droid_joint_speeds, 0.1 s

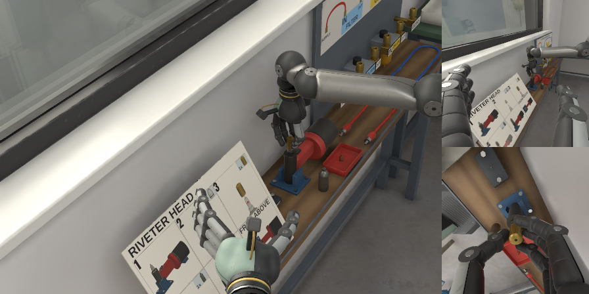R joints 26 2 -7 70 41 -97 3, 599 -256 154, 0 0 -100, 79 -62 0, 18, tips 0 -17 145, 23 7 144, 0 18 147, -23 6 144. L joints -19 57 29 105 -60 47 116, 465 334 484, 41 -91 -7, -90 -39 -21, 126, tips 0 76 145, 23 -74 147, 0 -74 147, -23 -74 147. Torso joints 925. Base. Camera 190 906 1127, 37 -69 -62, -91 -42 -8

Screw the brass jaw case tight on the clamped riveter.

[-0.07, 0.01, 0.16, 0.11, -1.02, -0.02, -1.24, 0.84, 0.000, -0.016, 0.008, 0.000, 0.000, 0.000, 0.000, 0.011, 0.000, 0.000, 0.013, 0.000, 0.00, 0.00, 0.00, -0.01, 0.00, 0.01, -0.01, 0.00, 0.000, 0.000, 0.000, 0.000, 0.000, 0.000, 0.000, 0.000, 0.000, 0.000, 0.000, 0.000, 0.000, 0.000, 0.000, 0.00]
